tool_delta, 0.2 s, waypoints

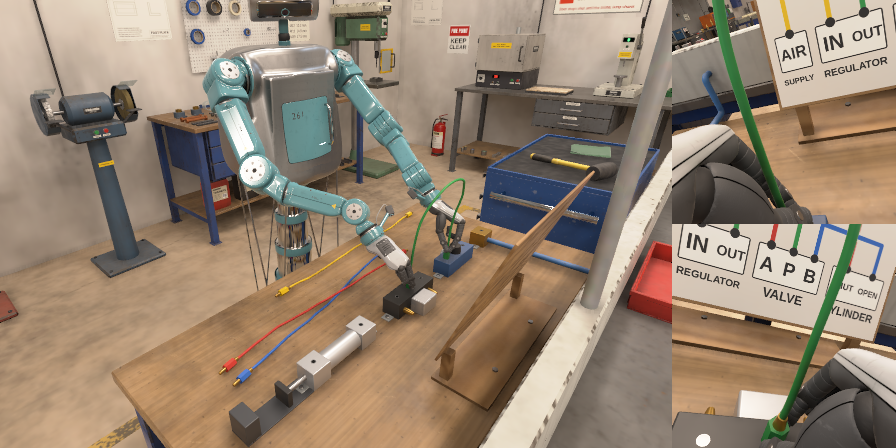R 171 594 876, 40 91 9, 37 -7 -93, 0, tips 17 38 122, 16 61 126, 7 45 63. L 306 573 1011, -9 92 -39, -96 3 28, 0, tips 22 -42 124, 17 -50 123, 6 -45 63. Base. Camera 653, -1 44 90, 100 2 0

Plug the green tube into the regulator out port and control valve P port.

R490496516503498501500t504536479i509458475m500500500 L485506520497497498500t497476488i504519491m500500500 B500500500
